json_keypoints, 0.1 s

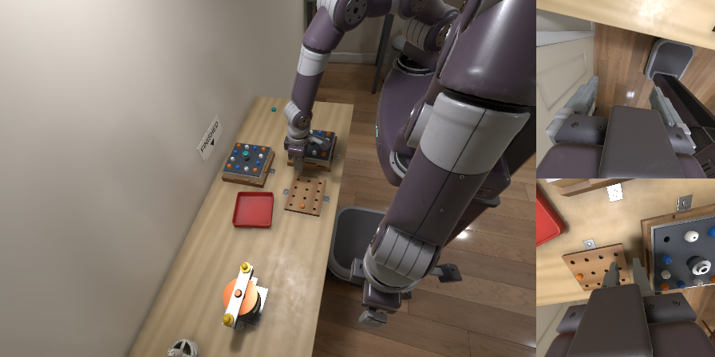R 366 59 80, 1 -1 -100, -2 -100 1, 27. L 137 472 244, 0 1 -100, 0 -100 -1, 94. Base. Camera 226 624 800, 26 -54 -80, -95 -27 -12
{"right": {"points": [365.3, 60.0, 199.9, 366.8, 82.5, 79.8, 365.7, 36.0, 80.1]}, "left": {"points": [137.2, 469.9, 364.2, 137.3, 414.5, 243.5, 137.3, 528.5, 245.0]}, "base": [0.0, 0.0, 0.000]}

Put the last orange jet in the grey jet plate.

{"right": {"points": [350.7, 108.8, 190.0, 351.8, 132.4, 70.1, 351.1, 85.9, 69.9]}, "left": {"points": [137.2, 469.8, 364.3, 137.3, 414.3, 243.5, 137.4, 528.3, 245.0]}, "base": [-0.2, 0.1, 0.000]}
